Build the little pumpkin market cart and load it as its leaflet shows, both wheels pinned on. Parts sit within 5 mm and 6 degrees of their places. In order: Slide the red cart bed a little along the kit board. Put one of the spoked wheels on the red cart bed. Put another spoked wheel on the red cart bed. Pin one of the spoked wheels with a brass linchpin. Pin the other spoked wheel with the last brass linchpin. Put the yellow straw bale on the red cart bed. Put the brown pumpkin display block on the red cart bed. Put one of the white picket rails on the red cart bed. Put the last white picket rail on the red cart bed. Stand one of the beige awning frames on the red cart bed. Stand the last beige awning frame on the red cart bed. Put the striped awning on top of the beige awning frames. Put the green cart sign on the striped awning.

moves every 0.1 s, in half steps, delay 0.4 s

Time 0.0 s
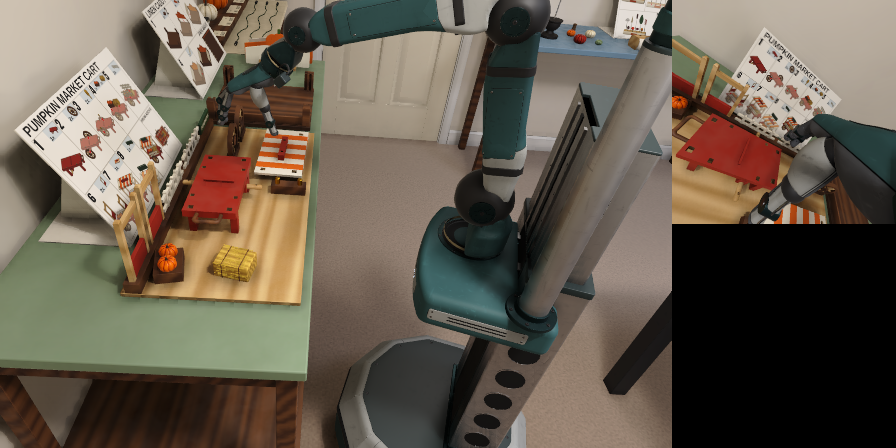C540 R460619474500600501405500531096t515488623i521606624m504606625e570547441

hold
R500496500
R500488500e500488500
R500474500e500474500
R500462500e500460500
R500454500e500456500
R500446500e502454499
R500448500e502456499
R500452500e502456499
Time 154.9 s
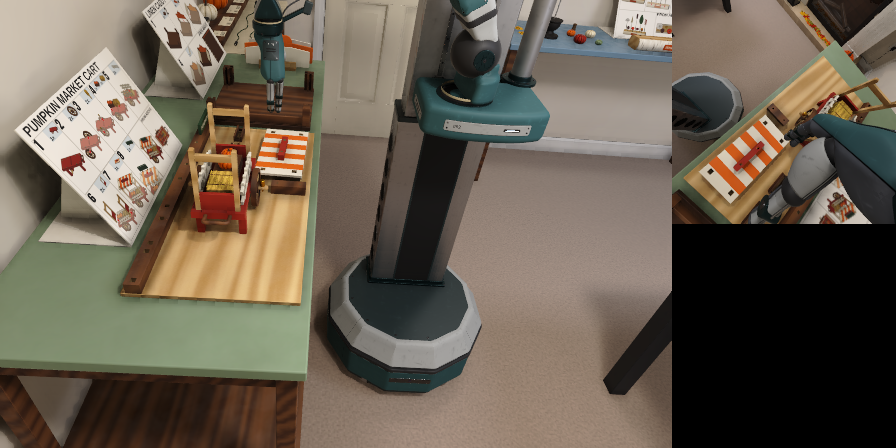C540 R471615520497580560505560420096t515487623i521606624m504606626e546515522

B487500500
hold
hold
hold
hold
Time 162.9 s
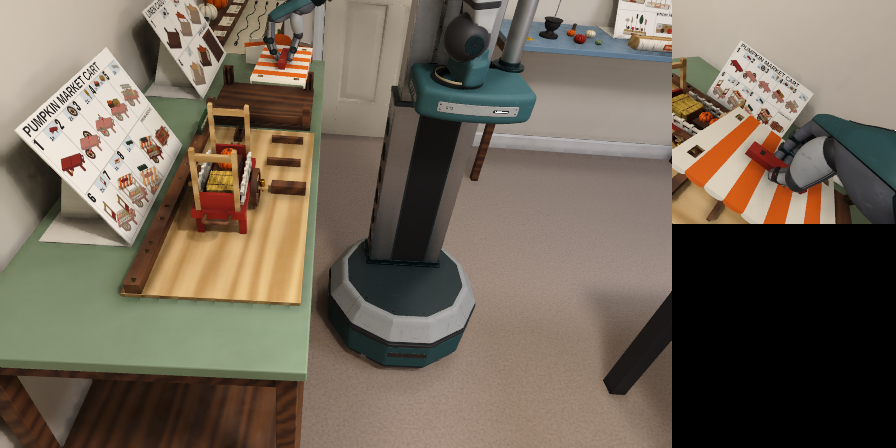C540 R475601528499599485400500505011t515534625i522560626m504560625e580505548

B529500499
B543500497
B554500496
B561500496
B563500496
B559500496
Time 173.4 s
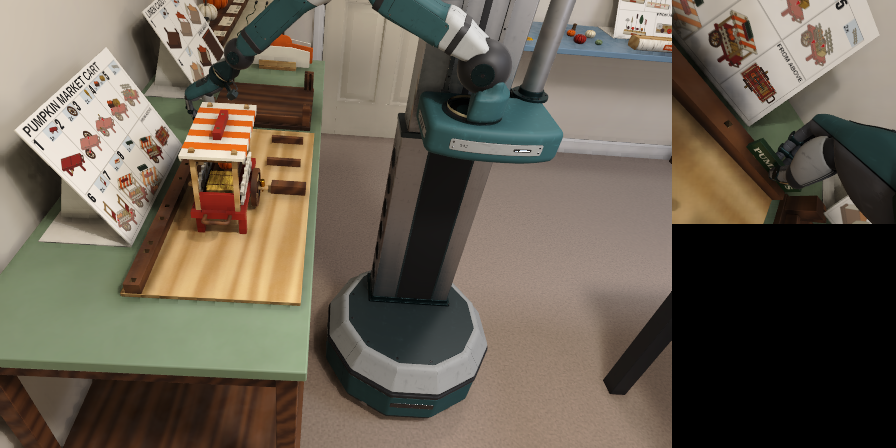C540 R416659555498597523400498502005t515536625i521557625m504556627e512553525

R502490499i499491496m501493497
R500470500t502517494m501492497
R500444500
R500420500
R500404500
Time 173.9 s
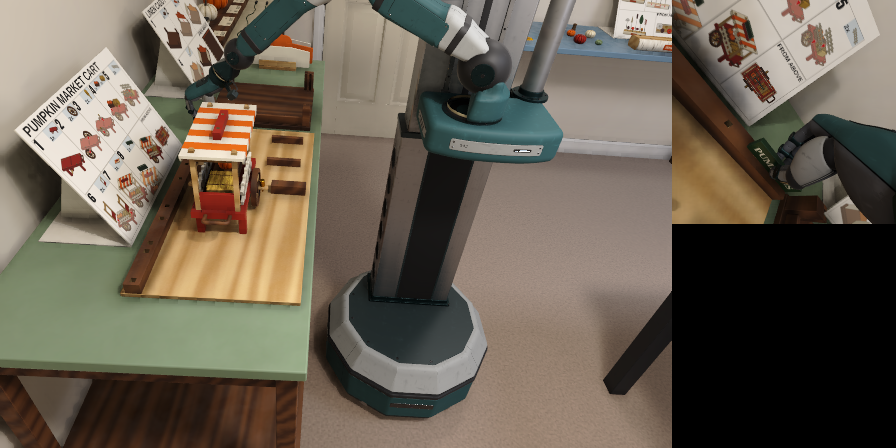C540 R417659555498597523400498502003t515538624i521556625m504556626e512553525

R501390502
R501394502
R500410500
R500442500
R500472500
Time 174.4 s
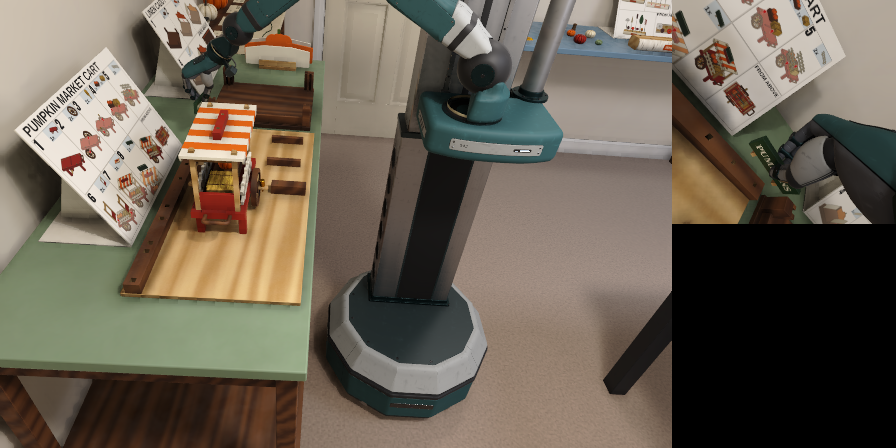C540 R416641555498597523400498502003t516538625i520556625m504555626e517544523

hold
R500498500t500516494m500492496
hold
hold
B503500500
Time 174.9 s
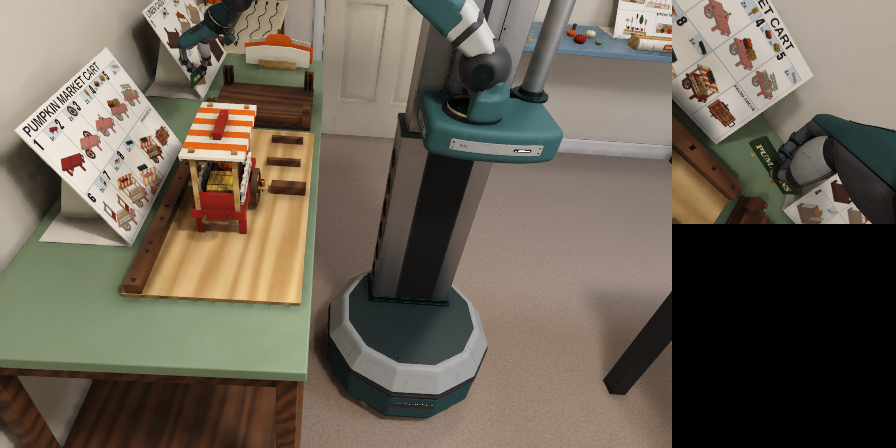C540 R417625555498597523400498502003t516538625i520556625m504555626e523536522

B511500499
B523500499
B536500499
B547500500
B556500499
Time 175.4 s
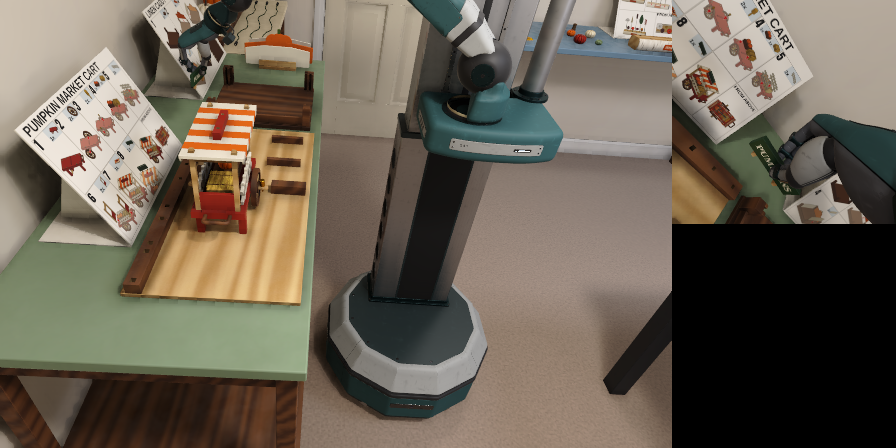C540 R417625554498597523400498502003t515538625i520556625m504555626e523536521

B563500499
B567500499
B569500499
Rt499516494 B568500499
B564500499
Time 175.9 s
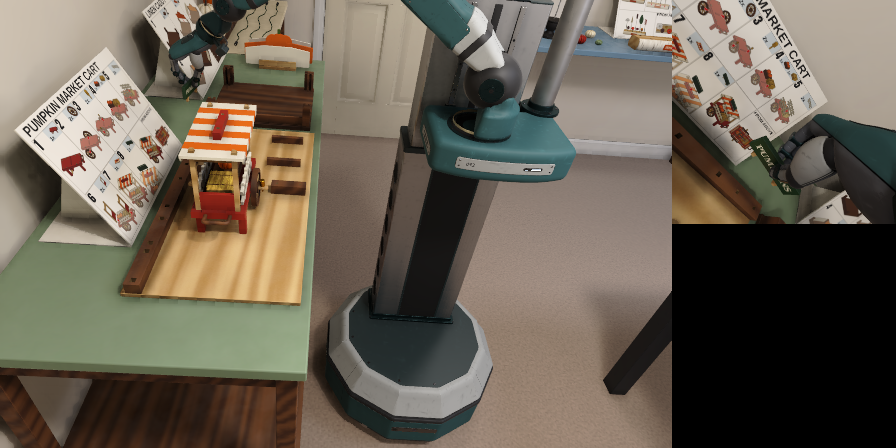C540 R416625532498597523400498502003t515538625i520556625m504555626e522536502

B558500500
B550500500
B540500500
B528500500
B516500500
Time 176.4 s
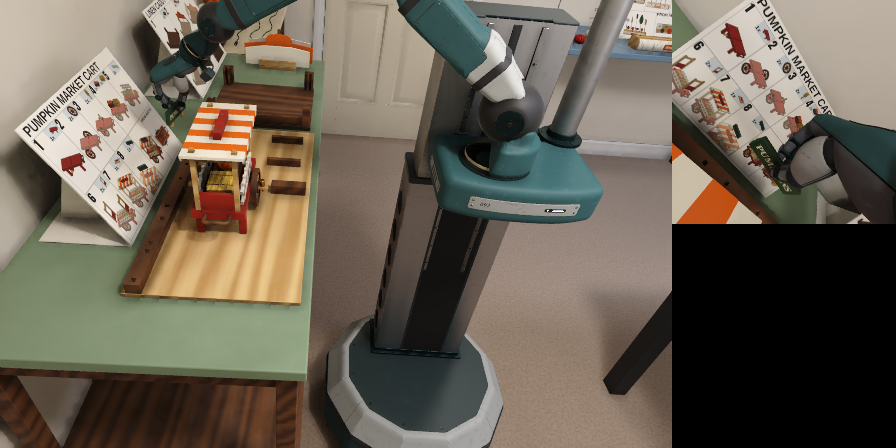C540 R415625498498597523400498502003t515538625i520556625m504555626e521536468

hold
hold
hold
hold
hold
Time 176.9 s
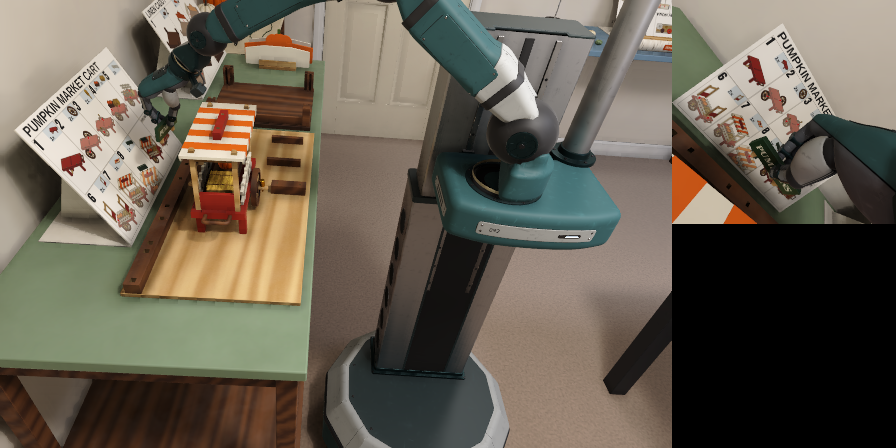C540 R415625483498597523400498502003t515538625i520556625m504555626e520536449

R500470500
R501438502
R506406498t498515495i500491497m501491496
R513394494502498499500
R538398483503496497500
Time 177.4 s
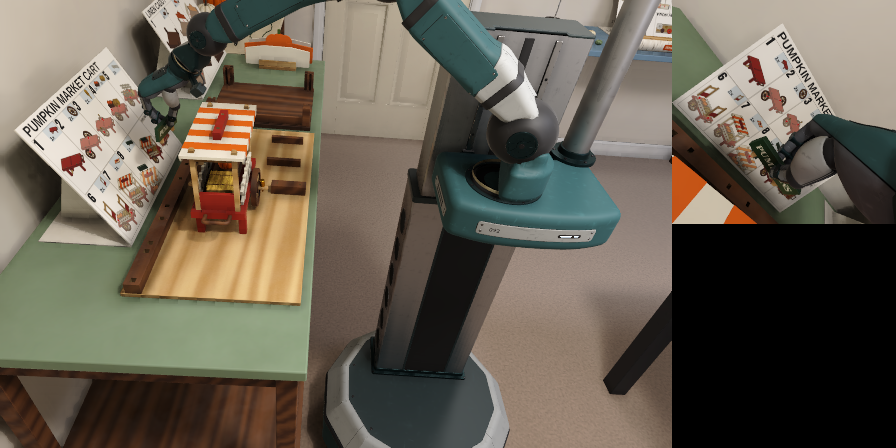C540 R415625483499597523400498502003t515538625i520556625m504555626e520536449

R564414470503494497500
R589446459505490496500
R602474453506488495500
R607498452505488493500
R600512453505490493500
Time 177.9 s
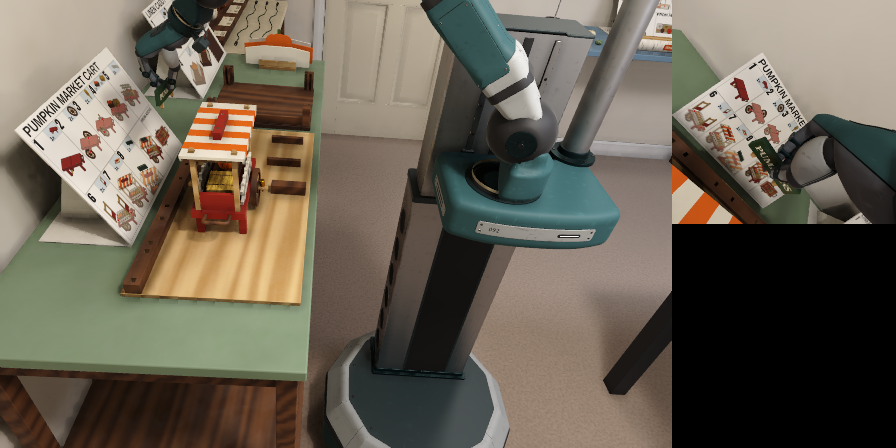C540 R420601481498597524400498500003t515538625i520556625m504555626e529527446

R569534466503492495500
R535548483
R512540495
R503518497
hold
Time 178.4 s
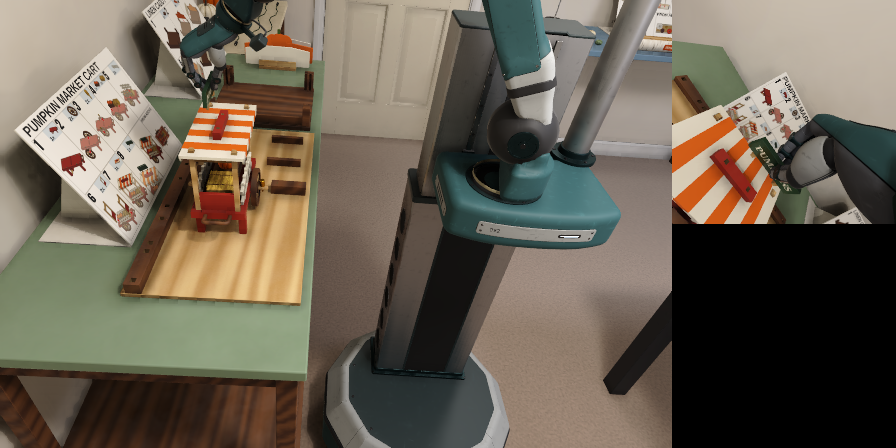C540 R445597469499596529400502491003t515538625i520556625m504555626e550512439

R502500499
hold
hold
R500500500
hold
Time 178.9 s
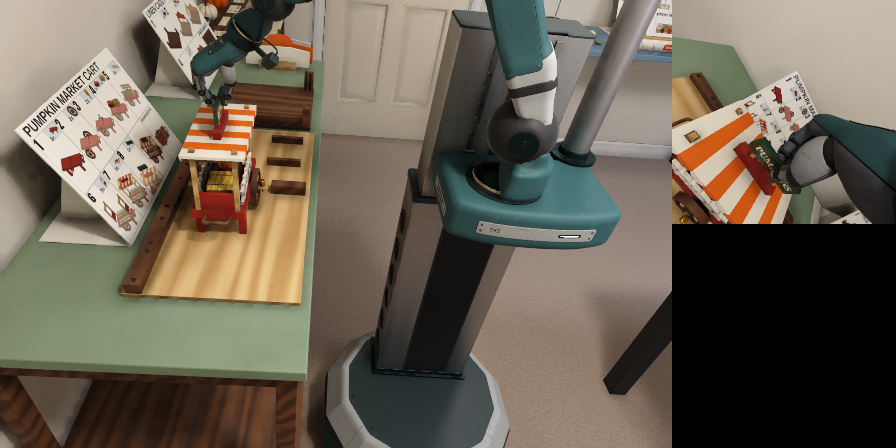C540 R447603468500596529401503490003t515538625i520556625m504555626e551511438

hold
R500504500499502498500
R500506500497504500500
R500510500497504500500
R500514500
R500518500
R500518500
R500512500t499516494i500492497m500491495
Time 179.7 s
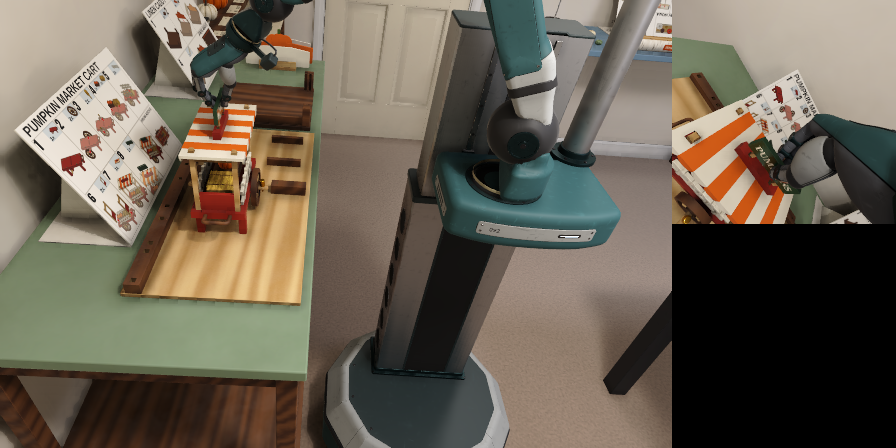C540 R447604468500596528400503491003t515538625i520556625m504555626e551511438

R500506500
hold
hold
hold
Rt499508498i500496499m501495498
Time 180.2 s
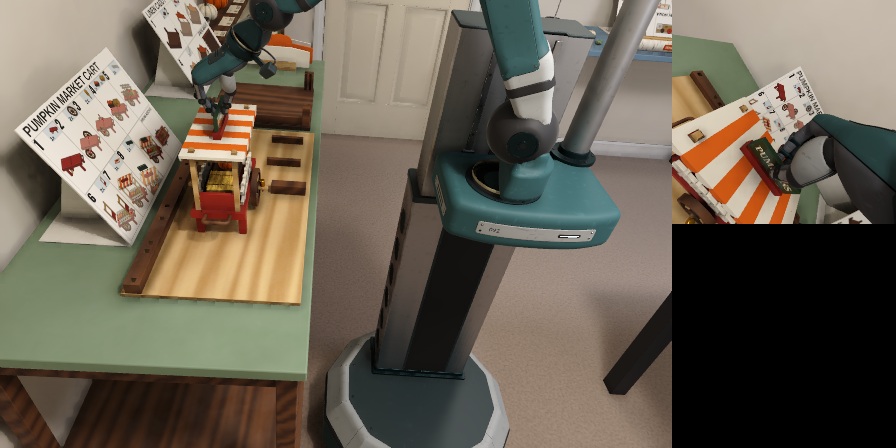C540 R447608468501596527400503492003t515538625i521556625m504555626e549512439

Rt501500500i500500501m500499500
Rt500498500i500502500m500502500
Rt500496500i500504500m500504500
Rt500493499i500508499m500508499
Ri500508499m500508499
Rt500497500i500503500m501505500
Rm501502500
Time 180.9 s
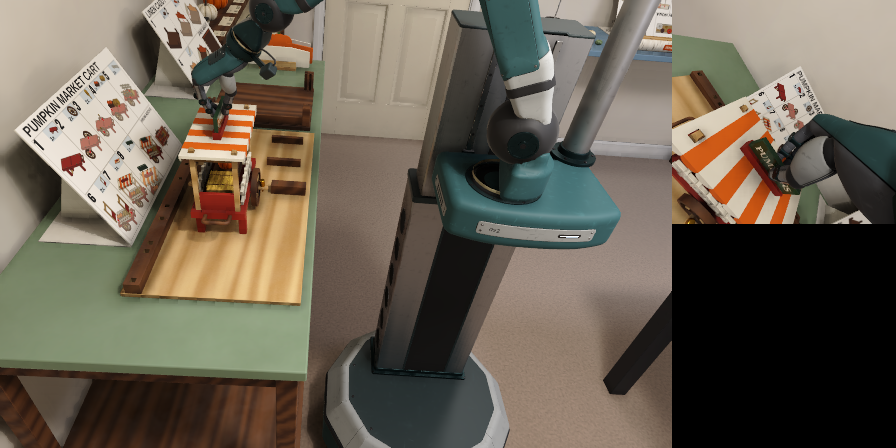C540 R447608468501596527400503492006t515536625i521557626m503555626e549512439

R500490500
R500470500
R506446498
R517426495
R540430489
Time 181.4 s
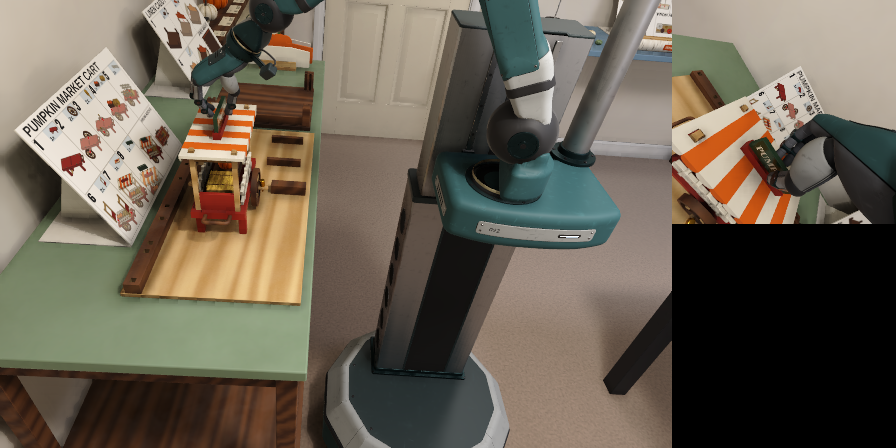C540 R447608468501596527400503492020t515530625i521564625m504564625e549512439

R568446480
R590468475
R601484473
R597496474
R587500477
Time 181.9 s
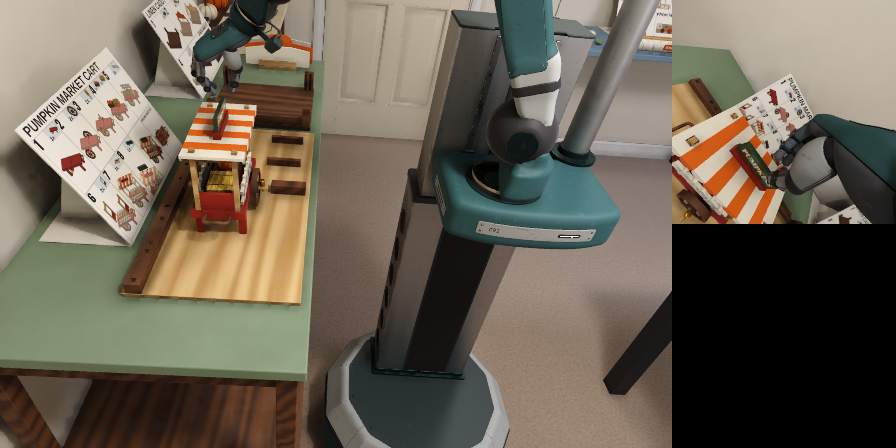C540 R451595467501596527400503492019t515530625i521563625m504564625e558509436

R562500483
R532500491
hold
hold
hold
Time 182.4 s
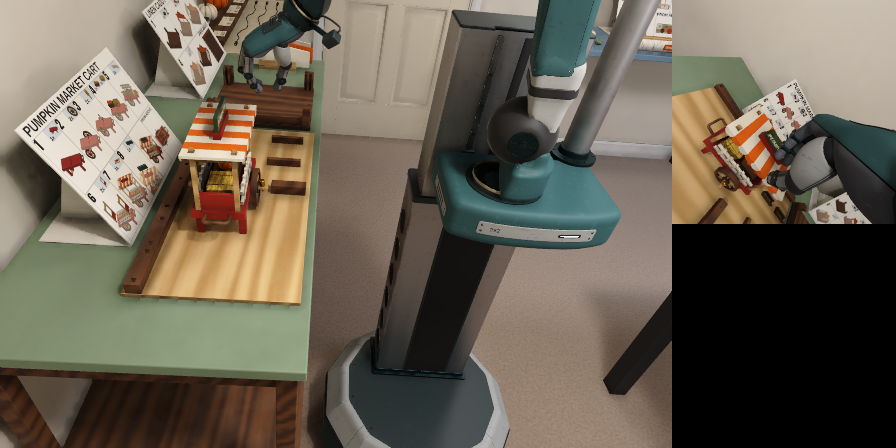C540 R474591460500596527400502492019t515530625i521563625m504564625e581504430

hold
hold
hold
hold
hold
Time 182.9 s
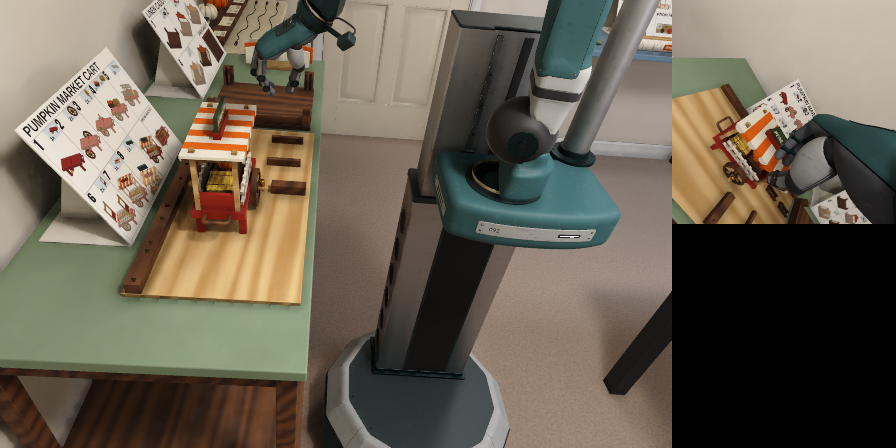C540 R478591459501596527400503492019t515530625i521563625m504564625e585504429

hold
hold
hold
hold
hold
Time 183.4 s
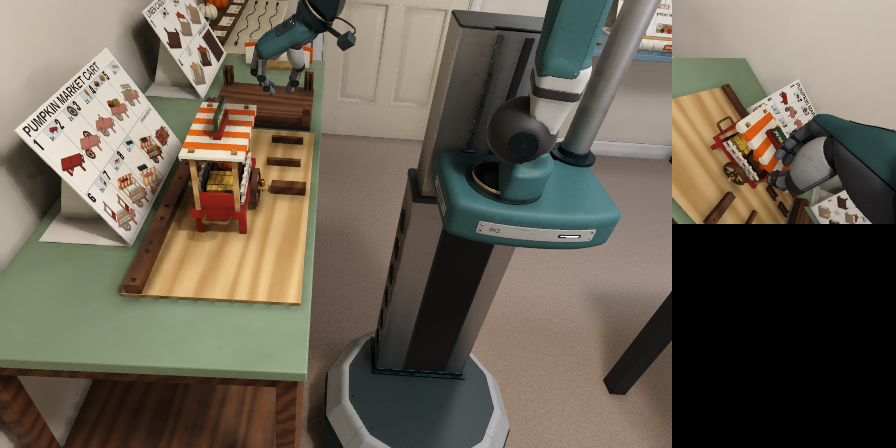C540 R478591459501596527400503492019t515530625i521563625m504564625e585504429

hold
hold
hold
hold
hold
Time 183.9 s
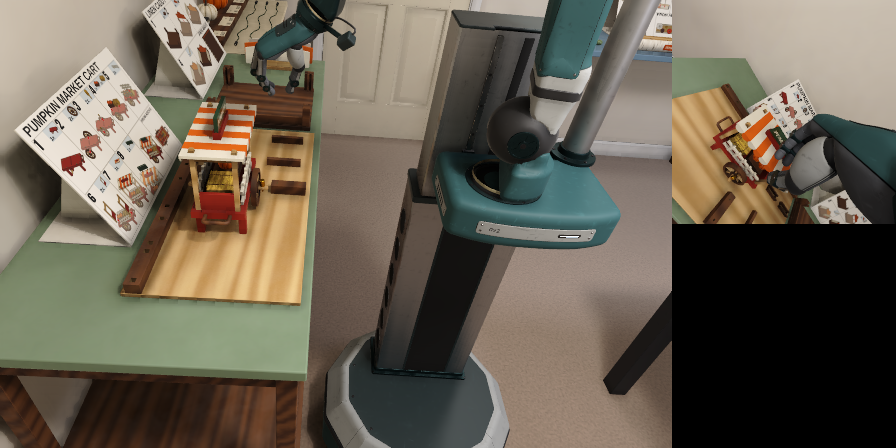C540 R478591459501596527400503492019t515530625i521563625m504564625e585504429

done
